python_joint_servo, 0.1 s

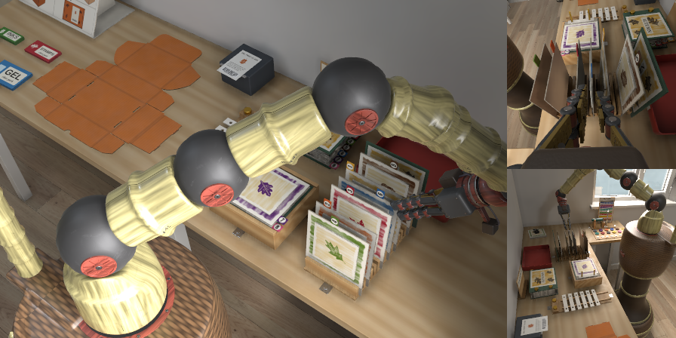R joints 42 61 -6 81 30 81 -144, 557 -289 985, -5 71 -71, 100 -1 -9, 14. Torso joints 322. Base. Camera -253 -620 2075, 49 45 -75, 61 -79 -8
arm.servo_j([0.731, 1.069, -0.104, 1.409, 0.519, 1.414, -2.511])
arm.gripper.move(0.014)
torso.move(0.322)
base.move(0.000, 0.000, 0.000)

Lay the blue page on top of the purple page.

arm.servo_j([0.711, 1.064, -0.082, 1.442, 0.533, 1.359, -2.511])
